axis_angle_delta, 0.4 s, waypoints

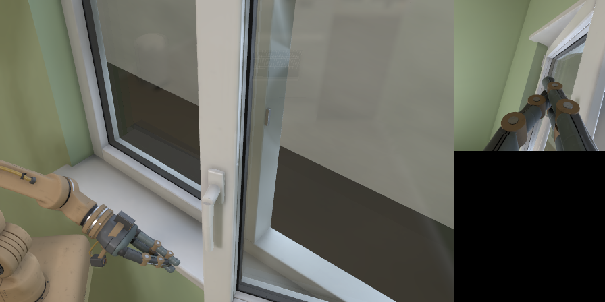R 398 -151 1319, 78 -45 -44, 33 89 -31, 0, tips 0 19 119, 10 21 132, -10 21 132. Camera 450 -661 1997, 9 77 -63, 99 -10 1

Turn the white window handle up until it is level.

position: 1.9 -1.5 0.2; rotation: 0.14 -0.86 0.49 13.7; thumb: 0.0 1.2 -1.2; index: 0.0 -0.6 0.0; middle: 0.0 -0.6 0.0
